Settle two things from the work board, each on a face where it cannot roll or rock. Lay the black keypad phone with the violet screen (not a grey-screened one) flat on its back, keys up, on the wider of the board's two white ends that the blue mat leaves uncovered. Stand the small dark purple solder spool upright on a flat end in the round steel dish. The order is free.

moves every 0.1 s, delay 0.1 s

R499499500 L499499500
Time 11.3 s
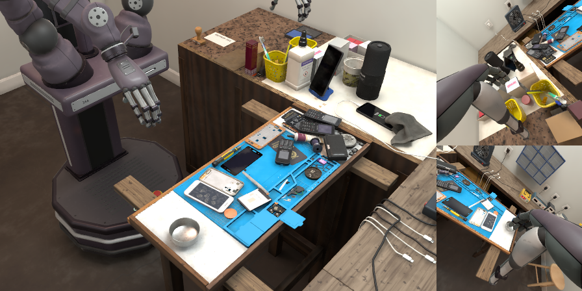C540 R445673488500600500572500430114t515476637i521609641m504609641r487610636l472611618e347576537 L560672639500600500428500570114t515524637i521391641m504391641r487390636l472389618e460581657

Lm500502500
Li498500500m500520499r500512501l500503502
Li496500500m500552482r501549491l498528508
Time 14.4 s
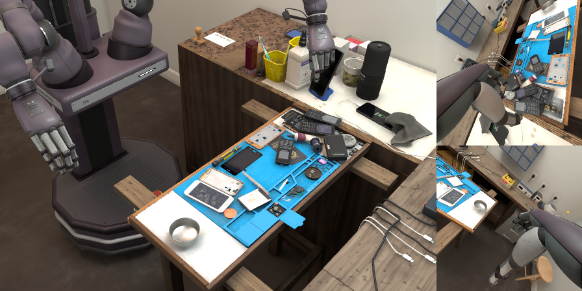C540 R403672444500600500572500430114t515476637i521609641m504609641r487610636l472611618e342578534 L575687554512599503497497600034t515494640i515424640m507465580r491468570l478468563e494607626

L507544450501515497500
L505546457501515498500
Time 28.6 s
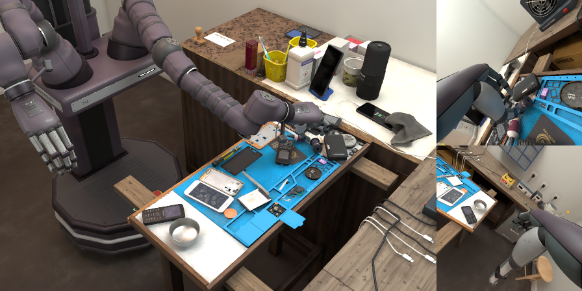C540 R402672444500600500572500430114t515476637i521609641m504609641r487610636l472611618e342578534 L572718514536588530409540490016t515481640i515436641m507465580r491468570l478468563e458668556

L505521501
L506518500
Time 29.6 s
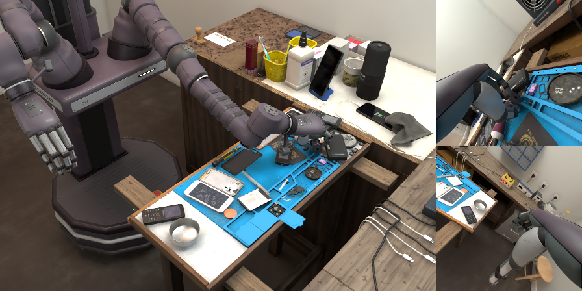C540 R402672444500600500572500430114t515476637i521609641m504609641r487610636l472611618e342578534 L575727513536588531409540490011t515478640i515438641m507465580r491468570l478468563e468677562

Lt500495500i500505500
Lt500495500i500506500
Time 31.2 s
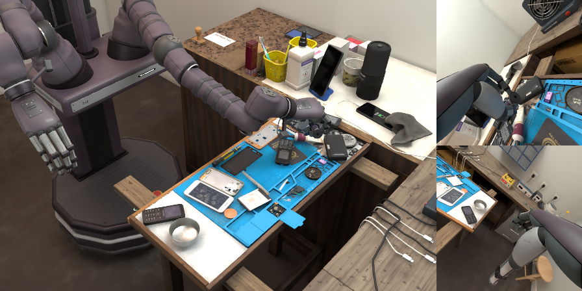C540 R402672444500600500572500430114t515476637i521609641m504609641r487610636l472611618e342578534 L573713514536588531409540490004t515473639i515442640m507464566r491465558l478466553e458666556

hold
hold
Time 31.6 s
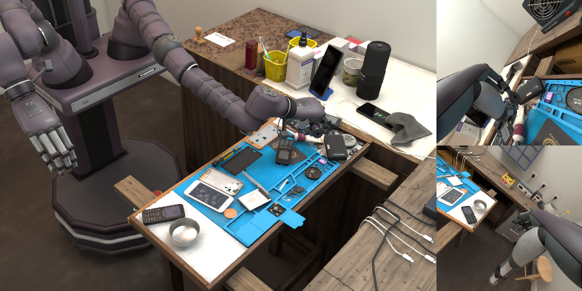C540 R402672444500600500572500430114t515476637i521609641m504609641r487610636l472611618e342578534 L573712514535588531409540490005t515473639i515442640m507463566r491463558l477465552e459666556

L472478480487506505500e465473486
L463476473484509507500
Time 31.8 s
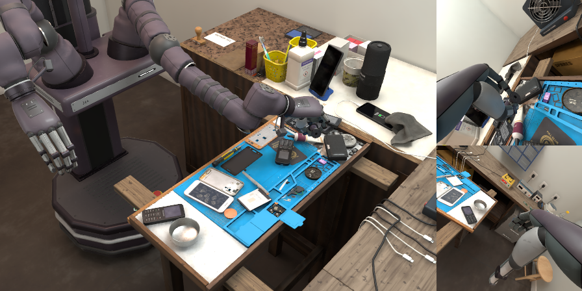C540 R402672444500600500572500430114t515476637i521609641m504609641r487610636l472611618e342578534 L570710512535590527408538490005t515473639i515442640m507463566r491463558l477465552e456664555

L456480468482510508500
L451487464480511509500
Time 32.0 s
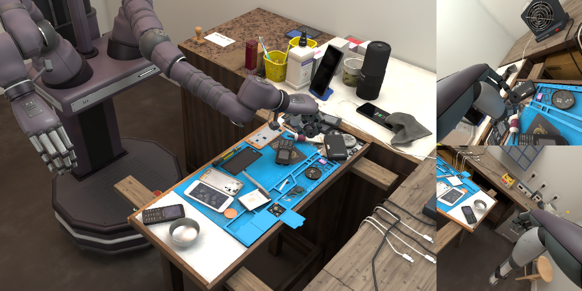C540 R402672444500600500572500430114t515476637i521609641m504609641r487610636l472611618e342578534 L565707506532593517406534491005t515473639i515442640m507463566r491463558l477465552e449659552

L449493462480511509500
L448496461479511509500
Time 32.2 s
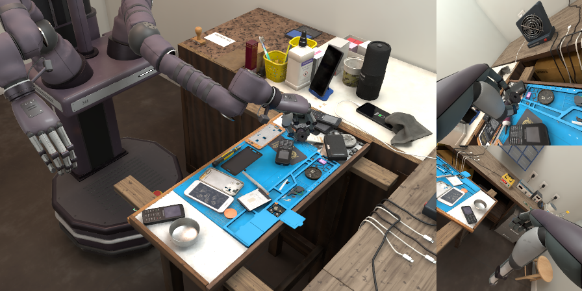C540 R402672444500600500572500430114t515476637i521609641m504609641r487610636l472611618e342578534 L557705500529596505404529494005t515473639i515442640m507463566r491463558l477465552e442653550

L448498461479510509500
L448499461479510509500
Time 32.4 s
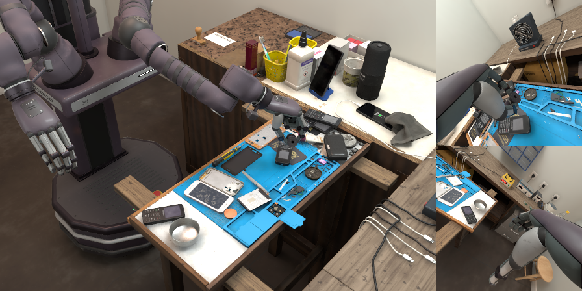C540 R402672444500600500572500430114t515476637i521609641m504609641r487610636l472611618e342578534 L549705493524597492403524497005t515473639i515442640m507463566r491463558l477465552e436648550

L449499461480511509500
L449499461480511509500
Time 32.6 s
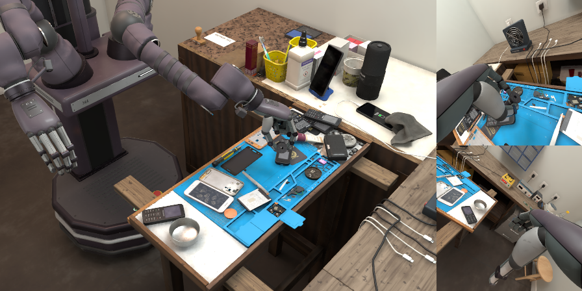C540 R402672444500600500572500430114t515476637i521609641m504609641r487610636l472611618e342578534 L540705486519596480402519499005t515473639i515442640m507463566r491463558l477465552e431643550

L449500460480511509500
L449500460479511509500
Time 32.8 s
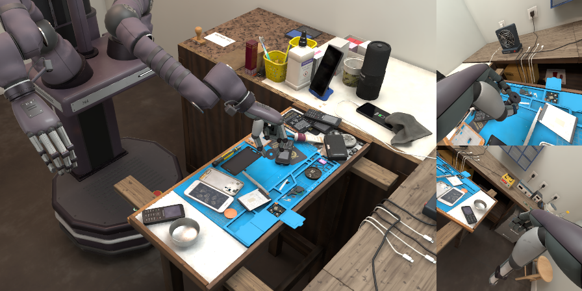C540 R402672444500600500572500430114t515476637i521609641m504609641r487610636l472611618e342578534 L532705479513594469401515504005t515473639i515442640m507463566r491463558l477465552e427639551

L449500460479511510500
L449500460479511510500
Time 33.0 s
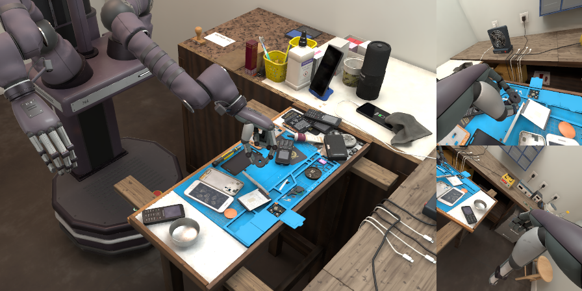C540 R402672444500600500572500430114t515476637i521609641m504609641r487610636l472611618e342578534 L524705472506591458401510508005t515473639i515442640m507463566r491463558l477465552e425635551

L449501460479511510500
L449501460479511509500
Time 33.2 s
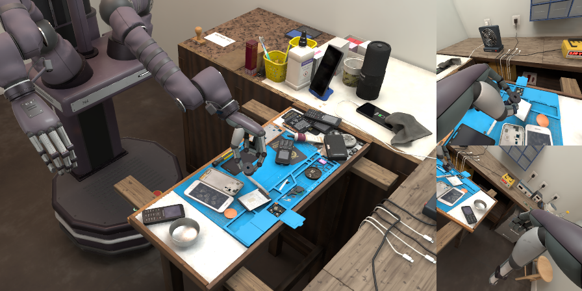C540 R402672444500600500572500430114t515476637i521609641m504609641r487610636l472611618e342578534 L516705465499586448401506513005t515473639i515442640m507463566r491463558l477465552e424631553

L449501459479511509500
L450501459479511509500
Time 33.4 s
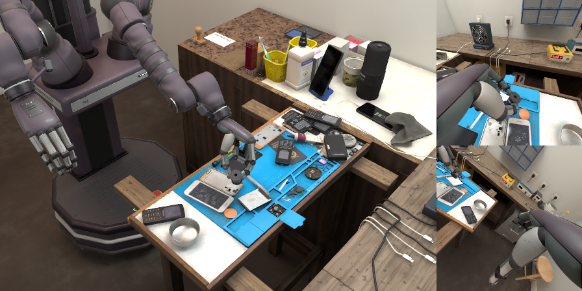C540 R402672444500600500572500430114t515476637i521609641m504609641r487610636l472611618e342578534 L507705457491579439402503518005t515473639i515442640m507463566r491463558l477465552e426627554

L450502459479511509500
L451504459479511509500
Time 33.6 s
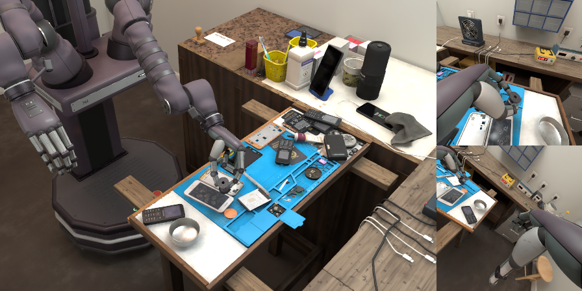C540 R402672444500600500572500430114t515476637i521609641m504609641r487610636l472611618e342578534 L499706450484571432403501524005t515473639i515442640m507463566r491463558l477465552e429625555

L452510460479511509500
L455518462480510509500
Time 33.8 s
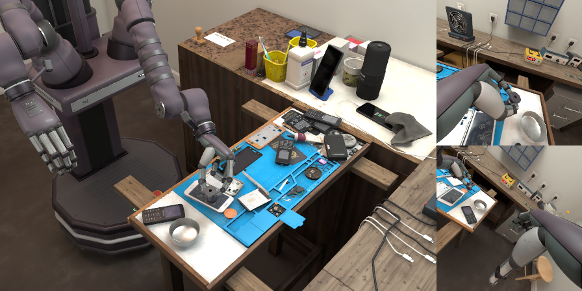C540 R402672444500600500572500430114t515476637i521609641m504609641r487610636l472611618e342578534 L491707443477563426404500530005t515473639i515442640m507463566r491463558l477465552e435624556

L463524468482509508500
L471529475484508507500
